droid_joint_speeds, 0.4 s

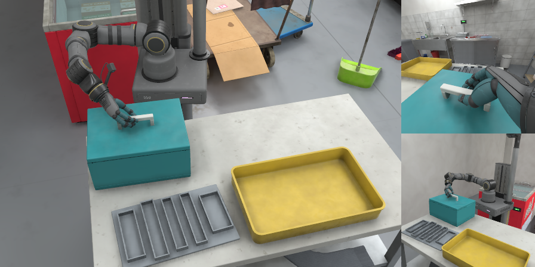R joints 90 85 101 106 -43 54 15, 477 -39 186, -12 73 -67, 99 16 0, 13, tips 13 26 104, 18 52 105, 3 52 105. Torso joints 516. Base. Camera 1433 187 1072, -71 -1 -71, -1 100 0

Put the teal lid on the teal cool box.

[-0.01, -0.03, 0.04, -0.03, 0.03, 0.03, 0.02, 0.71, 0.001, -0.017, 0.000, 0.000, 0.020, 0.001, 0.000, 0.018, 0.001, 0.000, 0.000, 0.000, 0.000]
